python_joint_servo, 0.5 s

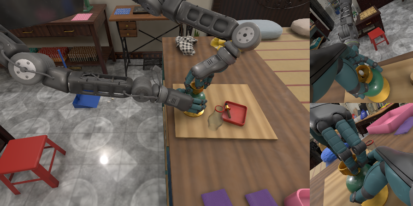R joints 42 -13 -59 43 20 -11 83, 611 273 82, 5 89 -45, 100 -5 0, 73, tips 15 1 124, 21 89 126, 4 89 125, -12 84 122. L joints 71 14 -38 17 70 -109 -119, 611 272 135, -9 3 -99, 51 86 -2, 41, tips 13 -18 124, 23 -74 125, 6 -74 125, -10 -43 56. Torso joints 373. Base. Camera 870 -175 541, -53 47 -70, 68 73 -2
right.servo_j([0.739, -0.235, -1.023, 0.754, 0.357, -0.189, 1.441])
right.gripper.move(0.073)
right.move_thumb(0.015, 0.001, 0.124)
right.move_index(0.021, 0.089, 0.126)
right.move_middle(0.004, 0.089, 0.125)
right.move_ring(-0.012, 0.084, 0.122)
left.servo_j([1.240, 0.242, -0.667, 0.289, 1.226, -1.904, -2.070])
left.gripper.move(0.041)
left.move_thumb(0.013, -0.018, 0.124)
left.move_index(0.023, -0.074, 0.125)
left.move_middle(0.006, -0.074, 0.125)
left.move_ring(-0.010, -0.043, 0.056)
torso.move(0.373)
base.move(0.000, 0.000, 0.000)

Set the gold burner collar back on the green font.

right.servo_j([0.744, -0.231, -1.031, 0.755, 0.371, -0.192, 1.441])
right.gripper.move(0.058)
right.move_thumb(0.018, 0.017, 0.124)
right.move_index(0.020, 0.080, 0.125)
right.move_middle(0.004, 0.085, 0.125)
left.servo_j([1.325, 0.172, -0.704, 0.086, 1.186, -1.889, -2.204])
left.gripper.move(0.026)
left.move_thumb(0.016, -0.033, 0.122)
left.move_index(0.023, -0.065, 0.124)
left.move_middle(0.007, -0.067, 0.124)
